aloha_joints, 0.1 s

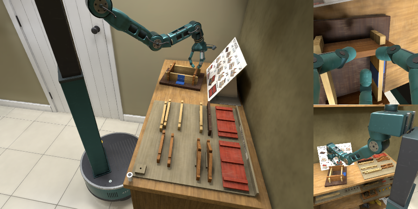R joints 0 46 62 -3 -79 159, 638 -50 130, -17 -28 -94, -94 -25 24, 33, tips 0 -25 152, 22 12 152, -21 12 153. Torso joints 697. Base. Camera -66 -976 704, 32 72 -62, 91 -41 0
[0.005, 0.804, 1.073, -0.054, -1.384, 2.769, 0.22, 0.000, -0.025, 0.152, 0.022, 0.012, 0.152, -0.021, 0.012, 0.153, 0.697, 0.000, 0.000, 0.000]

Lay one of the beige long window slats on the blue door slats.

[0.069, 0.694, 1.347, -0.055, -1.510, 2.800, 0.20, 0.000, -0.023, 0.152, 0.020, 0.012, 0.152, -0.019, 0.011, 0.152, 0.697, 0.000, 0.000, 0.000]
